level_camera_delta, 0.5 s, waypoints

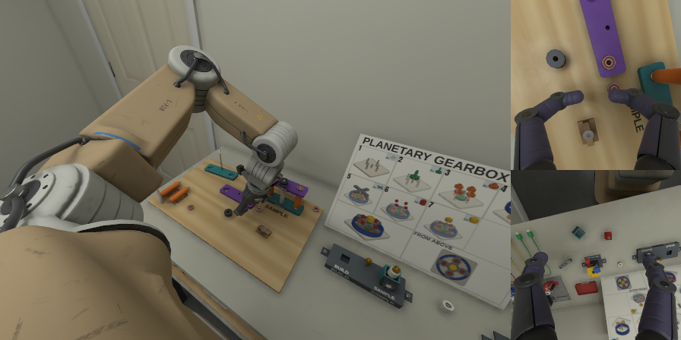R 388 238 -50, 0 100 0, -67 0 75, 126, tips 0 -74 146, 0 74 147. L -16 497 432, -16 93 32, 75 -10 65, 30, tips 0 24 130, 0 -23 130. Base. Head 48 39. Camera 546, 0 63 78, 100 0 0

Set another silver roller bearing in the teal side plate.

R501500500500500500500 L525507523511549519499t500500500i500500500 B500500500
